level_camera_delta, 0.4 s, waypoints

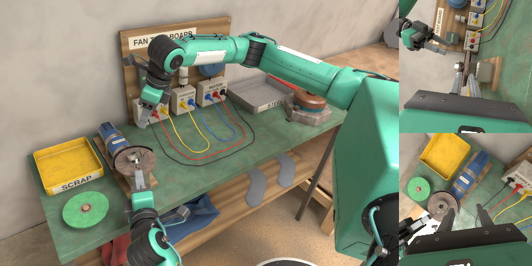R -126 470 666, -30 95 2, 14 2 99, 54. L -127 560 513, -27 0 96, -1 100 0, 17. Camera 656, 4 61 79, 100 -6 0

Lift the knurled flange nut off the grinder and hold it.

R485519468482534464503 L500500499
